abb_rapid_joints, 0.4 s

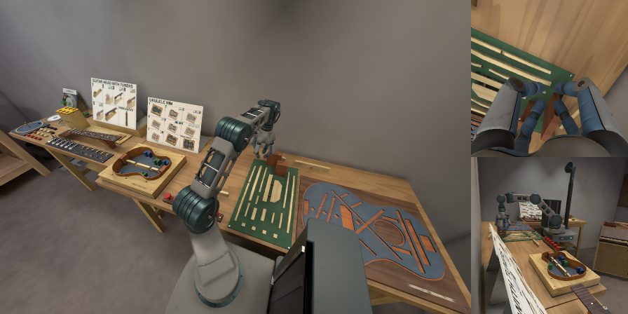R joints 44 62 42 60 -6 81 11, 64 -575 111, 3 6 -100, -35 -93 -6, 32, tips 0 -26 157, 26 0 157, 0 25 157, -25 0 157. Torso joints 577. Base. Head -69 43. Camera -31 85 694, 26 -68 -68, -94 -35 0
MoveAbsJ [43.8,61.7,42.3,60.1,-6.1,81.1,10.9], vmax, fine, tool0;
g_MoveTo 32.1;
Set_thumb [0.0,-25.6,157.3];
Set_index [25.7,0.0,157.2];
Set_middle [0.0,25.4,157.1];
Set_ring [-25.1,0.0,157.0];
Set_torso [576.9];
Set_base [0.0,0.0,0.0];
Set_head [-69.3,43.1];

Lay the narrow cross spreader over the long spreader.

MoveAbsJ [63.8,41.6,53.0,42.8,-6.5,84.4,38.1], vmax, fine, tool0;
g_MoveTo 32.5;
Set_thumb [0.0,-25.6,156.9];
Set_index [25.8,0.0,157.4];
Set_middle [0.0,25.6,156.9];
Set_ring [-25.7,0.0,157.3];
Set_base [-0.2,0.0,0.0];
Set_head [-69.2,43.1];
